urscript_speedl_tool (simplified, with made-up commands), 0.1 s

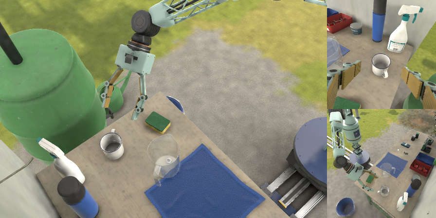R -226 1006 685, -35 67 -66, -89 0 46, 121. Camera 1180, -5 83 56, 100 6 0

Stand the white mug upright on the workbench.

speedl(in_tool([0.000, 0.000, 0.000, 0.00, 0.00, 0.00]), a=5)
rq_move(80)
